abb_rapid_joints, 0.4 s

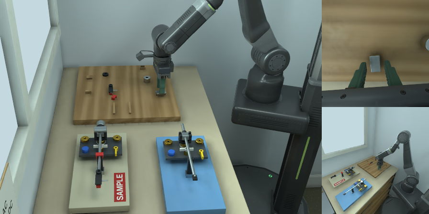R joints -29 35 100 0 45 4, 466 150 58, 0 -1 -100, 43 -90 0, 36. Torso joints 462. Base. Camera 162 1512 888, 18 -81 -55, -97 -24 4
MoveAbsJ [-29.1,35.4,99.7,-0.3,45.1,3.6], vmax, fine, tool0;
g_MoveTo 35.8;
Set_torso [462.2];
Set_base [0.0,0.0,0.0];

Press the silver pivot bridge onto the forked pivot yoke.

MoveAbsJ [-29.1,36.6,100.0,-0.3,43.7,4.1], vmax, fine, tool0;
Set_base [-0.1,0.0,0.0];
